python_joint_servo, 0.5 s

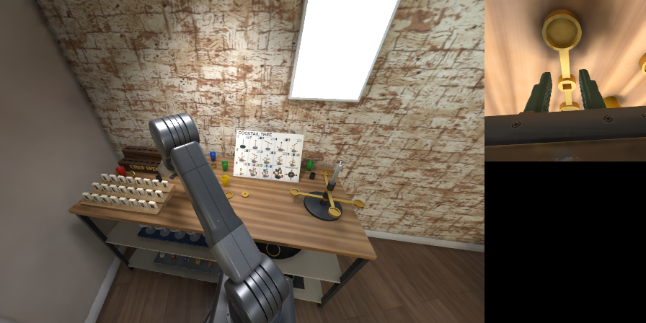R joints -49 55 73 -17 64 134, 508 336 836, 7 -31 -95, 97 24 -1, 34. Torso joints 429. Base. Head 9 36. Camera -82 16 1487, 80 12 -58, 15 -99 0
arm.servo_j([-0.857, 0.961, 1.277, -0.288, 1.116, 2.340])
arm.gripper.move(0.034)
torso.move(0.429)
base.move(0.000, 0.000, 0.000)
head.move(0.149, 0.620)

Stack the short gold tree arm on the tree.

arm.servo_j([-0.858, 0.961, 1.280, -0.289, 1.104, 2.344])
